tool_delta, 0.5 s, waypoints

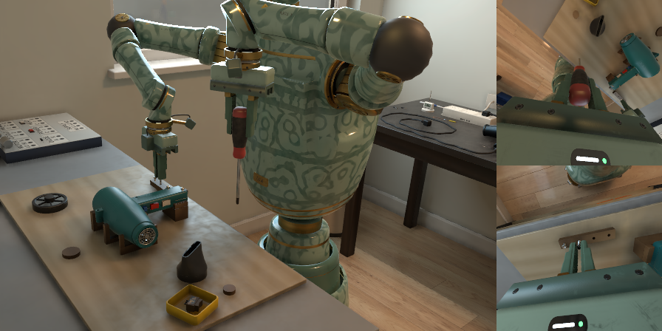R -215 528 1231, -1 100 0, 62 0 -79, 8. L -3 295 921, 0 100 0, -92 0 38, 29. Base. Camera 586, 1 37 93, 100 -4 0

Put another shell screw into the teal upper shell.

R450550436500500500498 L500500500500500500472 B500500500
